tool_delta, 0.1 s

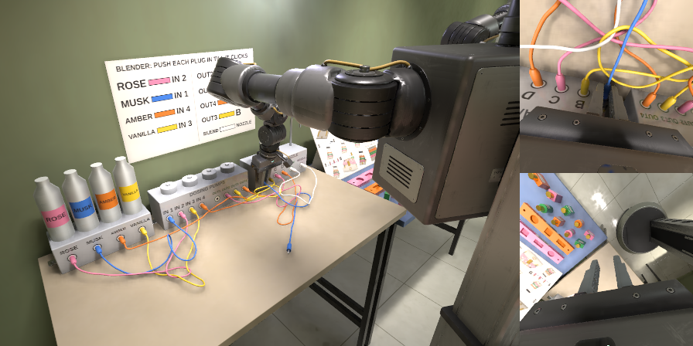R 527 342 885, 0 100 0, 22 0 -98, 26. L 2 543 1005, -15 97 19, -78 0 -63, 12. Camera 590, -1 45 89, 100 2 0

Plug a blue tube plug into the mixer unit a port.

R500500500 L500500500500500500514
